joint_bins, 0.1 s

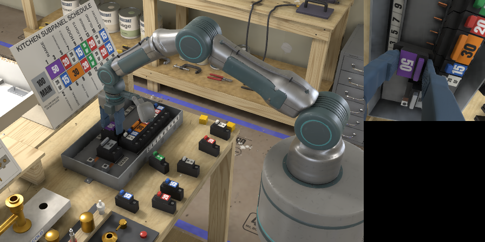R joints -1 63 66 0 51 -89, 733 10 936, 0 0 -100, -100 0 0, 45. Torso joints 312. Base. Camera -151 1102 2065, 39 -68 -62, -87 -49 0

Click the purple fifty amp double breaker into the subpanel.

128 130 128 128 127 128 100 128 128 128 128
